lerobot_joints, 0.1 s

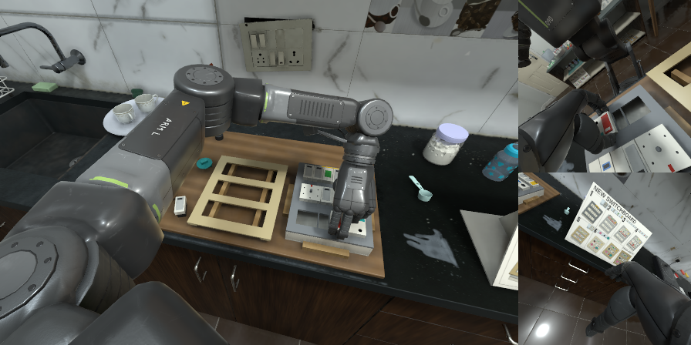R joints -33 69 70 120 91 -89 -1, 307 -465 225, 0 0 -100, 97 24 0, 96, tips 15 -12 123, 21 106 124, 4 106 125, -13 107 122, -28 104 102. L joints 91 29 -100 81 127 -90 -108, 413 113 69, 0 0 -100, 91 41 0, 42, tips 15 -18 124, 23 -75 125, 6 -75 125, -10 -43 56, -22 -41 51. Torso joints 306. Base. Head 38 44. Camera 69 48 539, 54 44 -72, 61 -79 -2
{"right_j1.pos": -33.1, "right_j2.pos": 69.2, "right_j3.pos": 69.5, "right_j4.pos": 119.7, "right_j5.pos": 91.1, "right_j6.pos": -89.5, "right_j7.pos": -1.1, "right_grip.pos": 100, "right_thumb_x.pos": 15.0, "right_thumb_y.pos": -12.1, "right_thumb_z.pos": 123.1, "right_index_x.pos": 21.1, "right_index_y.pos": 105.7, "right_index_z.pos": 124.2, "right_middle_x.pos": 4.0, "right_middle_y.pos": 106.4, "right_middle_z.pos": 125.3, "right_ring_x.pos": -12.5, "right_ring_y.pos": 106.7, "right_ring_z.pos": 121.6, "right_little_x.pos": -28.2, "right_little_y.pos": 104.4, "right_little_z.pos": 102.2, "left_j1.pos": 91.1, "left_j2.pos": 29.0, "left_j3.pos": -100.3, "left_j4.pos": 80.7, "left_j5.pos": 126.9, "left_j6.pos": -90.0, "left_j7.pos": -107.6, "left_grip.pos": 44, "left_thumb_x.pos": 14.7, "left_thumb_y.pos": -18.2, "left_thumb_z.pos": 124.0, "left_index_x.pos": 23.0, "left_index_y.pos": -74.9, "left_index_z.pos": 125.0, "left_middle_x.pos": 5.7, "left_middle_y.pos": -75.1, "left_middle_z.pos": 124.9, "left_ring_x.pos": -10.4, "left_ring_y.pos": -42.6, "left_ring_z.pos": 55.9, "left_little_x.pos": -21.7, "left_little_y.pos": -41.4, "left_little_z.pos": 50.7, "t1.pos": 305.9, "forward.pos": 0.0, "left.pos": 0.0, "turn_left.pos": 0.0, "pan.pos": 37.9, "tilt.pos": 44.4}

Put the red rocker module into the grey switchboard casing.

{"right_j1.pos": -33.1, "right_j2.pos": 69.3, "right_j3.pos": 69.5, "right_j4.pos": 119.6, "right_j5.pos": 91.2, "right_j6.pos": -89.5, "right_j7.pos": -1.1, "right_grip.pos": 100, "right_thumb_x.pos": 14.9, "right_thumb_y.pos": -12.0, "right_thumb_z.pos": 123.1, "right_index_x.pos": 21.1, "right_index_y.pos": 105.6, "right_index_z.pos": 124.3, "right_middle_x.pos": 3.9, "right_middle_y.pos": 106.3, "right_middle_z.pos": 125.3, "right_ring_x.pos": -12.6, "right_ring_y.pos": 106.7, "right_ring_z.pos": 121.6, "right_little_x.pos": -28.2, "right_little_y.pos": 104.3, "right_little_z.pos": 102.2, "left_j1.pos": 89.9, "left_j2.pos": 28.8, "left_j3.pos": -100.7, "left_j4.pos": 80.2, "left_j5.pos": 126.1, "left_j6.pos": -89.3, "left_j7.pos": -108.2, "left_grip.pos": 28, "left_thumb_x.pos": 16.5, "left_thumb_y.pos": -50.4, "left_thumb_z.pos": 115.0, "left_index_x.pos": 21.5, "left_index_y.pos": -59.0, "left_index_z.pos": 122.0, "left_middle_x.pos": 5.4, "left_middle_y.pos": -60.2, "left_middle_z.pos": 120.8, "left_ring_x.pos": -10.1, "left_ring_y.pos": -42.5, "left_ring_z.pos": 55.8, "left_little_x.pos": -21.3, "left_little_y.pos": -41.4, "left_little_z.pos": 50.7, "t1.pos": 305.5, "forward.pos": -0.1, "left.pos": 0.2, "turn_left.pos": 0.0, "pan.pos": 37.9, "tilt.pos": 44.4}
